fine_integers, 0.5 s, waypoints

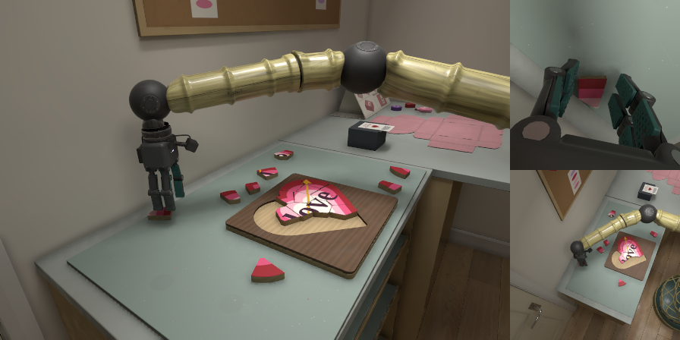R 936 82 64, -1 0 -100, -40 92 0, 53. Camera 409 547 417, 47 -78 -40, -86 -50 -4
93635,8161,6355,6336,-30649,40,5260

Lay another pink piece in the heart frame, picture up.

94648,8376,5368,7137,-30577,35,5261
